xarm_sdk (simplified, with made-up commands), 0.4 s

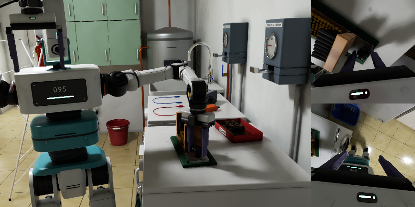R 302 -43 427, 0 0 -100, 0 -100 0, 128. L 323 509 51, 0 0 -100, 86 51 0, 54. Base. Camera 1284 65 533, -93 26 -26, 28 96 -3
right.set_servo_cartesian([301.7, -43.0, 427.3, -179.9, 0.0, 0.0])
right.set_gripper_position(850)
left.set_servo_cartesian([323.0, 508.9, 50.7, 179.9, 0.1, 120.6])
left.set_gripper_position(357)
base.move(0.0, 0.0, 0.0)

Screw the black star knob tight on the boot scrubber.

right.set_servo_cartesian([301.6, -42.9, 427.3, -179.9, 0.0, 0.0])
left.set_servo_cartesian([323.0, 509.0, 50.6, 179.9, 0.0, 169.2])
